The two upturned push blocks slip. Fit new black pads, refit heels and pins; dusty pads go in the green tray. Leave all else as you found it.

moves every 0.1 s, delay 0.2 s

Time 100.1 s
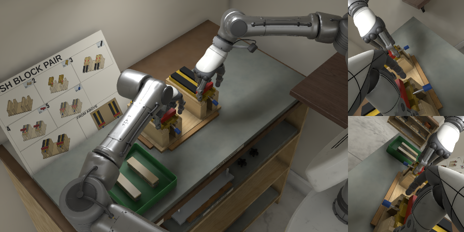C548 R526750501500600500426500433050t511505634i517593636m507549568r488547560e627693499 L494749472499600501430501428049t511493634i517405636m507451568r489453560e453708370

R534513497m500500506r500499506 L502511465m500500506r500501506
R526514504500499499500m500500504 L497514470m500500504
R514513508m500500503r500500502 L492515480m500500503
R503508510 L490511491r500500501
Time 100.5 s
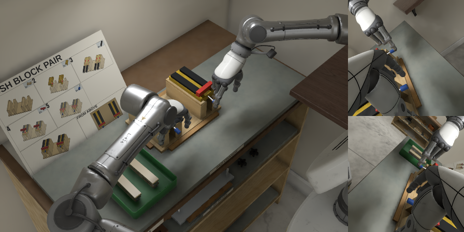C548 R541754498499600500428500431057t511501634i516601636m507547578r489544570e640691497 L498753458500600501428501431056t511498634i517399636m507453578r489457570e448709361

R497501507 L490506499499500500500
R497496504r500500501 L493500502
R497494502 L497496502
R496494503 L498494501i499500500
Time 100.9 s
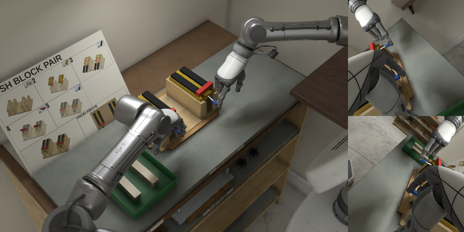C548 R542757502500600500428500430056t511502634i517601636m507547580r489544571e641693497 L494757455500600500428500431056t511499634i517399636m507453580r489457571e446712356

R494496504 L496494502
R493497505 L495496503
R493498505 L494497505
R495497505 L494498505
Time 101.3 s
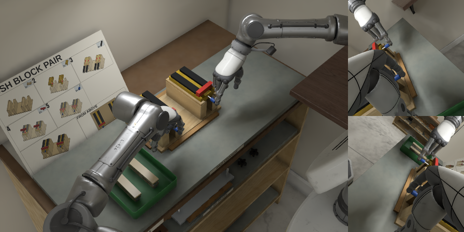C548 R541755504500600500428500430056t511502634i517601636m507547580r489544572e639693497 L493755456500600500428500431056t511499634i516399636m507453580r489457571e447711357

R496498503 L495497504
L496498504
L497498502
hold
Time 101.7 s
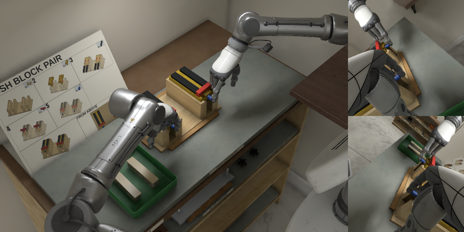C548 R538755506500600500428500430056t511502634i517601636m507547580r489544572e636694498 L491755458500600500428500431056t511499634i516399636m507453580r489457571e447711358

L499499499
Ri499500499
Rt500498500i499502499 Lt500502500i500499500
R503497496t499495500i499506500 L502498496t499505500i500495500
R507494492t499492500i500510500 L506495492t499508500i500490499
R513487488501500501500t498490499i500511498 L510487485501500501500t498509499i500489498
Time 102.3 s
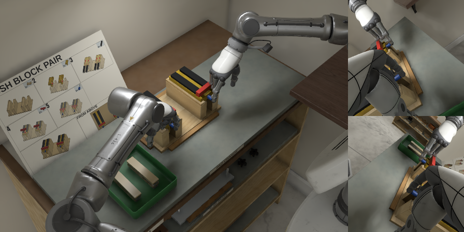C548 R538755506500600500428500430057t511501634i516601635m507547580r489544572e636694498 L490754459500600500428500431057t510499634i516399636m507453580r489457571e448711359

R518478486502500503500i501505499 L513477479503500502500i500494499
R523467486504500504500e528481489 L512468475504500504500
R525461487505500505500 L511462473505500505500i500501500e494476482
R524461489505500505500 L509461475505500504500e495474482
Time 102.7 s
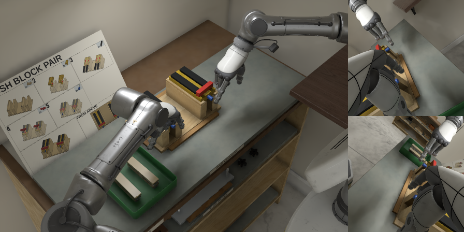C548 R543750503498600502428500430074t509490633i516613634m507547580r489544572e643691496 L493750455498600502428500431073t509509633i516387634m507453580r489457571e446708355

R521465491504500504500 L508465477504500504500e496478483
R516472493503500503500 L505472483503500503500
R511481495502500502500 L503482488502500502500
R505489497 L502490493
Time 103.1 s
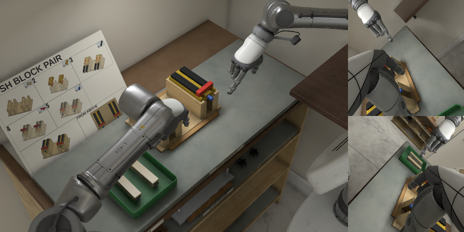C548 R552737499492599508428500430074t509489633i517612634m507547580r489544572e656682489 L497736446492599508428500430071t509510633i516392636m507453580r489457571e443698347

R502495498 L501496496
hold
hold
hold
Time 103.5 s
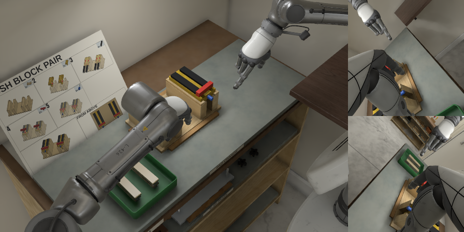C548 R555730498489599511428500430074t509489633i517612634m507547580r489544572e660680487 L498730442490599511428500430071t509510633i516392636m507453580r489457571e443696344

hold
hold
hold
hold
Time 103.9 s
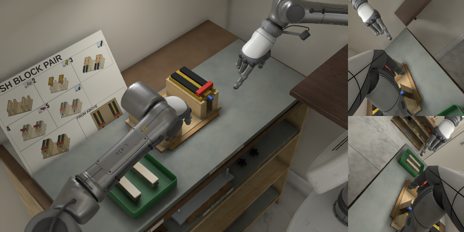C548 R555730498490599511428500430074t509489633i517612634m507547580r489544572e660680487 L498730442490599511428500430071t509510633i516392636m507453580r489457571e443696344

hold
hold
hold
hold
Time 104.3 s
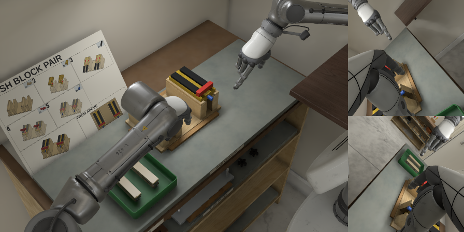C548 R555730498490599511428500430074t509489633i517612634m507547580r489544572e660680487 L498730442490599511428500430071t509510633i516392636m507453580r489457571e443696344

done
